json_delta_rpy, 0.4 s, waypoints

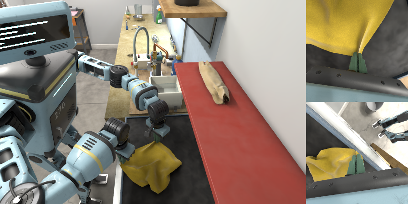R 426 -215 50, -1 0 -100, -90 44 1, 2. L 566 -72 19, 0 0 -100, -77 64 0, 2. Base. Camera 590 -599 746, -6 74 -67, 100 9 0

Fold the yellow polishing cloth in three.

{"right": {"position": {"x": -0.2, "y": 0.0, "z": -0.4}, "grip": 0.04}, "left": {"position": {"x": -5.0, "y": 5.4, "z": 13.4}, "rotation": {"roll": -0.1, "pitch": -0.1, "yaw": 1.6}, "grip": 0.00}, "base": {"forward": -0.1, "left": 0.0, "turn_left": 0.0}}
